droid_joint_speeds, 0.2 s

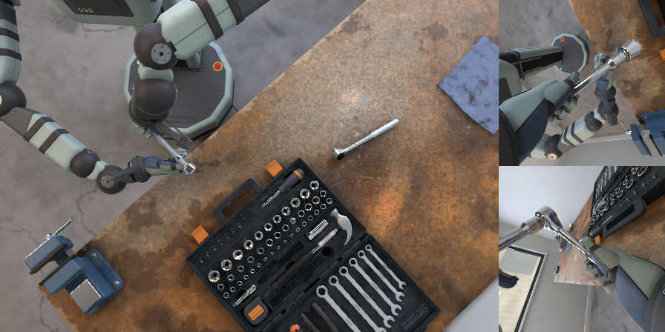R joints 78 2 81 62 -3 -53 18, 427 216 140, -80 53 28, 38 82 -43, 0, tips 53 81 66, 19 37 49, 4 36 44, -10 35 40. L joints 154 42 54 112 52 -45 147, 458 139 252, 65 -52 -55, 63 -4 78, 0, tips 46 -84 66, 19 -38 47, 4 -37 44, -10 -36 40. Torso joints 726. Camera 568 378 984, -11 -1 -99, -6 100 0

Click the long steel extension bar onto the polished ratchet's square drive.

[0.04, 0.01, -0.01, 0.02, 0.06, 0.02, 0.07, 1.00, 0.000, 0.000, 0.000, 0.000, 0.000, 0.000, 0.000, 0.000, 0.000, 0.000, 0.000, 0.000, 0.01, -0.01, 0.04, 0.03, -0.01, 0.00, 0.06, 1.00, 0.000, 0.000, 0.000, 0.000, 0.000, 0.000, 0.000, 0.000, 0.000, 0.000, 0.000, 0.000, 0.000]
